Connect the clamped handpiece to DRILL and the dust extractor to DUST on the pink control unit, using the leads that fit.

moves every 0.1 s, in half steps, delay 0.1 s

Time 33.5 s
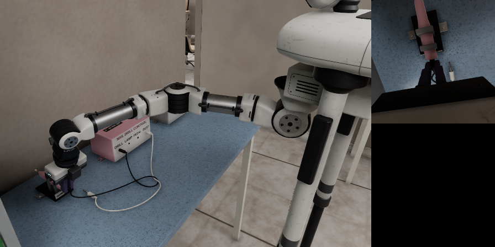C529 R406654417476596516552499585011e493593460

hold
R500498500
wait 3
R503498499
hold
hold
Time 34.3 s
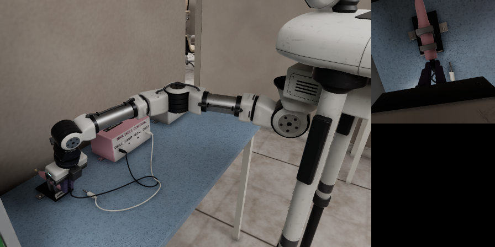C529 R406654417475595516552499585011e493592462

hold
R503498499501500498515
hold
hold
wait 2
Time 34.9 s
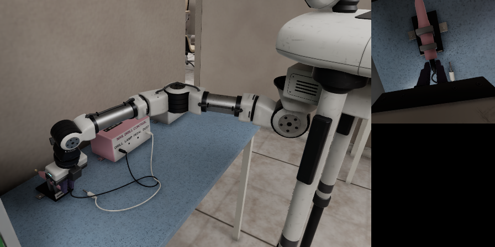C529 R406654417475595517552499585022e493592461

hold
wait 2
R503488497
R509474495
R523460496499500502500
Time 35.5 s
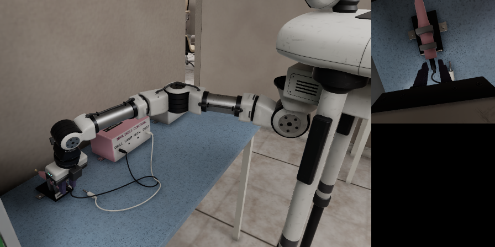C529 R406654417476596517552498585026e493592461

R540458503501502503500
R556482516503504503500
R560510522502504505500e525492560
R551526523503502503500e523496550
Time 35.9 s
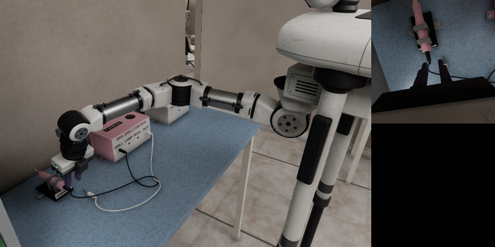C529 R415647418473595518554499584026e497588471

R534518516
R519510508502500501500
hold
hold
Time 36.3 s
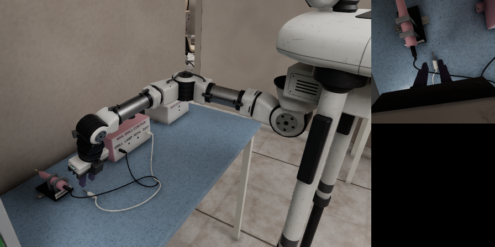C529 R421650421472594519554499584026e500588476

hold
R500512500
R502524501
R504542500
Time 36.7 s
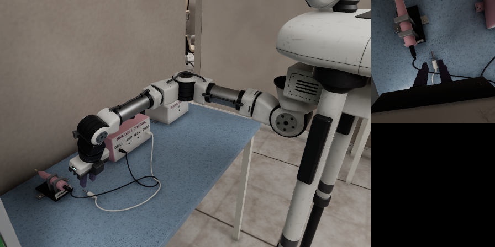C529 R421652421472594519554499584026e500589476

R505550498501502498500
R507550494
R507538494
R506526496
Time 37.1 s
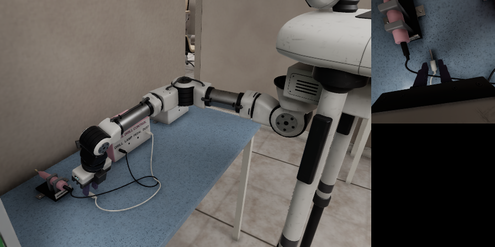C529 R422660420473594520555498584026e499593475

R503518499
hold
R500502500
R500502500500500500474
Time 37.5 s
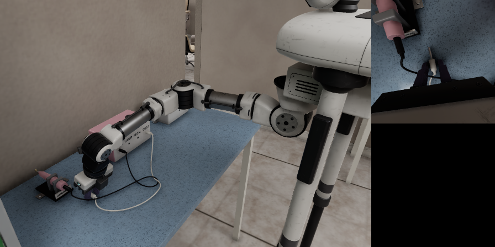C529 R423664420473594520555498584026e499595475

hold
hold
hold
hold
hold
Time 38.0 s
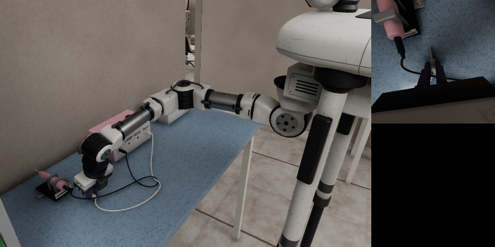C529 R423664419473594520555498584013e499595475

hold
R501502503500500500500
hold
hold
hold
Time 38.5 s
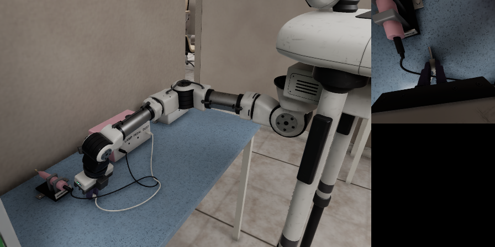C529 R423664420472594519555499584012e499595475

R505492509
R510478517e511480520
R519454534e521464534
R529436546
R541428564498500499500
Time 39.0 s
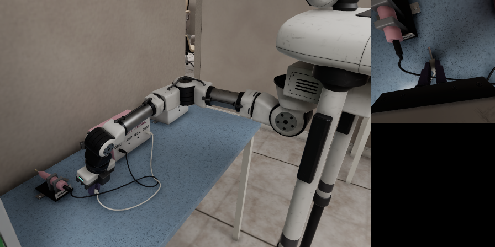C529 R426658424472594520555499584012e503590482

R549424576497498501500
R561436589495498502500e578466590
R567446596494498504500e594470594
R571456602492498503500e605480592
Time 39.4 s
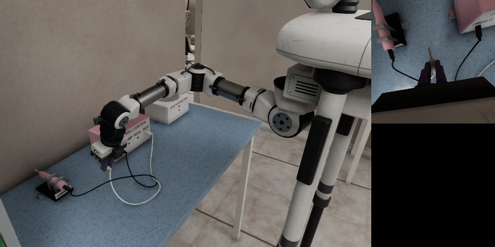C529 R435646437471594517554501584012e513585494

R575462604492498503500e613488584
R576468606e616494575
R577474609e620498566
R576482611e619496553
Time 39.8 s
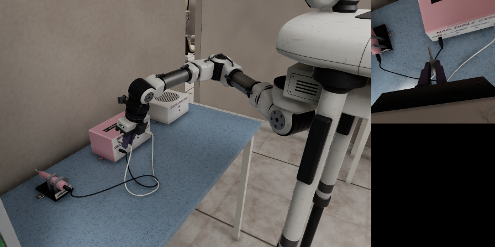C529 R451637461468594512553507585012e541582515

R578486611501500498500e623494543
R580490612506500496500
R580494612507500494500
R578500611509500495500e612502517
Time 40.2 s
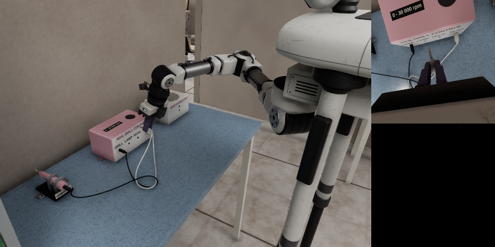C529 R465634481469594513553505585012e560581521

R579506614509502495500e612504511
R579510614508502497500e607506502
R580516612506500496500e609512497
R579522610e605518491
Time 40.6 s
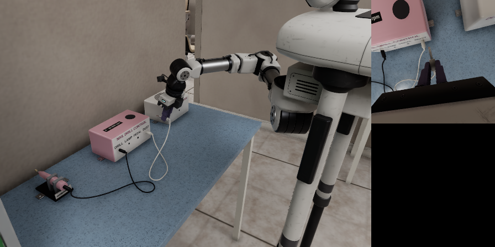C529 R483635506472594518553499585012e588583523

R577528609503500497500e596522487
R575534608e588530484
R574540605500500500500e586534481
R574544605499500502500e578534478
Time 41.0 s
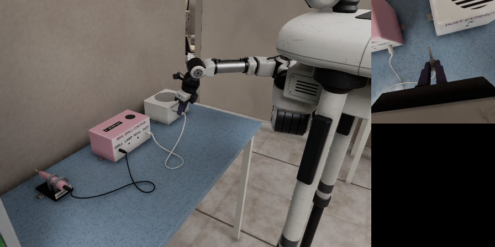C529 R496640525474594520553497585012e602587521

R566544602499500502500
R538546593
R503544577
R481536553500500500500
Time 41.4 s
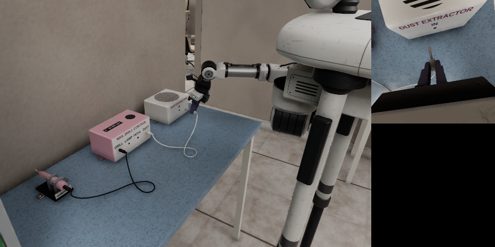C529 R509649545473594519553499585012e614594518

R475522529
R483508510
hold
hold
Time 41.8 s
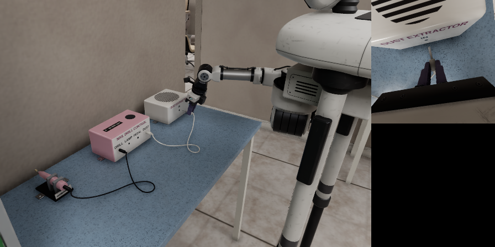C529 R505655553473594518553499585012e609598519

hold
R490500503
R483502506499498502500
R480502507
R482500508
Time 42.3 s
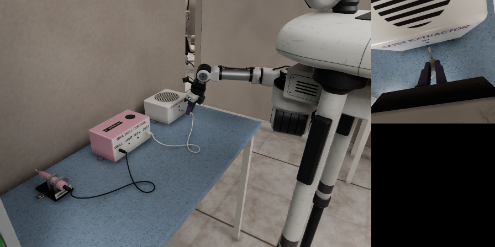C529 R503655553472594518552499585012e607598520

R484498508e481492510
R483500510
R480500511500500500500
R478500513
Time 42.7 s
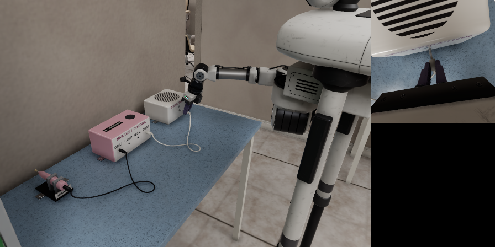C529 R500655555472594518552499585012e603597521

R476500512
R475500514
R475500514
R472500515
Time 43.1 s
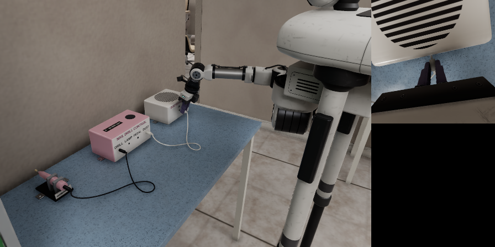C529 R497655557473595518552499585012e600597522

hold
hold
R495500502
R501500498
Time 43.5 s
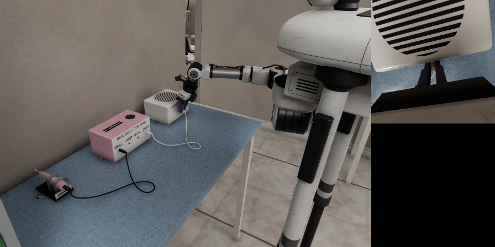C529 R495655558474595518552499585012e598597523

R502500496
hold
hold
R500500500500500500500
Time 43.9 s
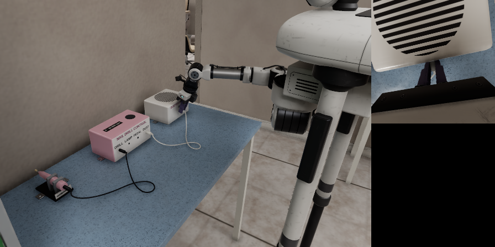C529 R495655558473594518552499585012e599598522

hold
hold
hold
R501500498500500500517
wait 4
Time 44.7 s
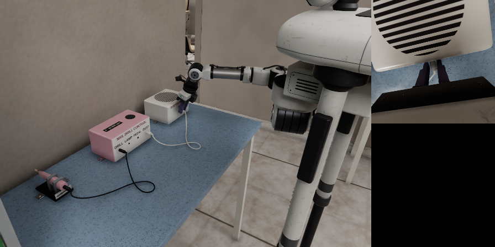C529 R495655558473594518552499585029e599598522

hold
R500498500
R503490497
R507480494
R515460489
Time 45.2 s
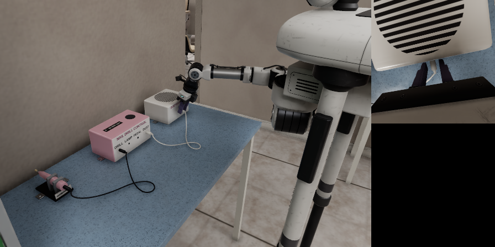C529 R496654558473594518552499585029e600597522

R521438485500500500506
R529422482501500498500e532456491
R537418478503500497517e535450488
R548420472507500494500e536444485
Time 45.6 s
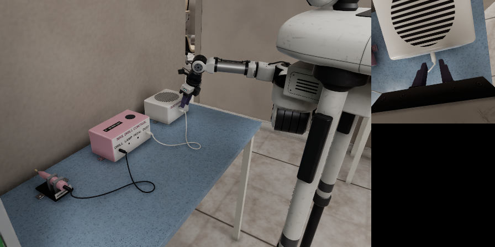C529 R500641555473594519553498585041e605589521

R556426469510502491510
R556432469511502489500
R554440472511504489503
R541456478508502490500
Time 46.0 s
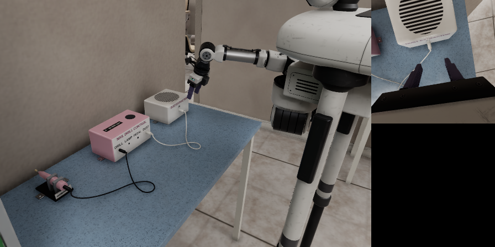C529 R511626549478594526553489584059e613579516

R529470486505502493500
R514486493502500496500
R505494498501500498500
hold
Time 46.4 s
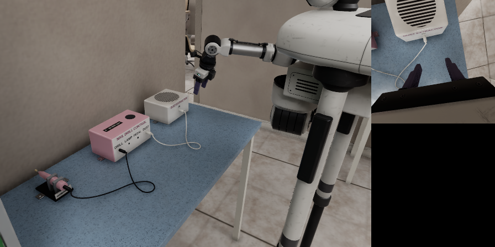C529 R516621546482594529554484583059e616576515

hold
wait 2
R499502502
hold
hold
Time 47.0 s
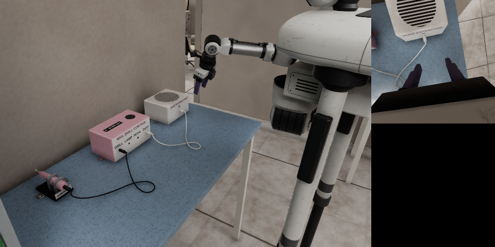C529 R516621546482594529553484583059e616576515

hold
hold
hold
hold
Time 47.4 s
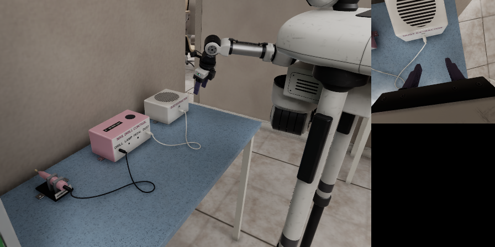C529 R516621546482594529553484583059e615576515

hold
hold
hold
hold
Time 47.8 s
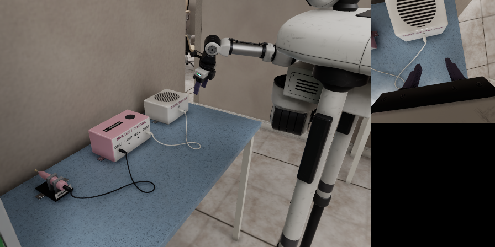C529 R516621546482594529553484583059e615576515

done
